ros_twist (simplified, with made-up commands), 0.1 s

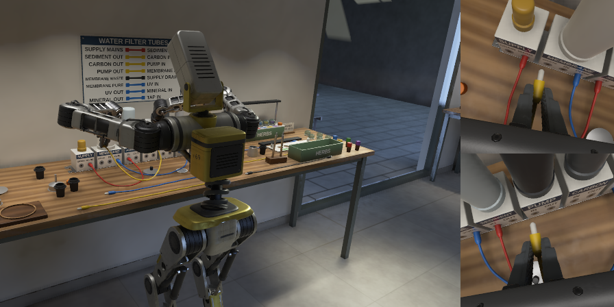R 566 -59 149, 49 -5 -87, -9 -100 0, 13. L 569 185 151, 49 5 -87, 10 -100 0, 13. Base. Camera -1175 801 727, 75 -58 -31, -59 -80 7

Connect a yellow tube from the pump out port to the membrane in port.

right_twist: {linear: {x: 0.058, y: -0.092, z: -0.201}, angular: {x: 0.02, y: -0.07, z: 0.11}}
right_gripper: {position: 0.000}
left_twist: {linear: {x: 0.061, y: -0.109, z: -0.204}, angular: {x: 0.03, y: 0.01, z: -0.19}}
left_gripper: {position: 0.000}
cmd_vel: {linear: {x: 0.000, y: 0.000}, angular: {z: 0.00}}
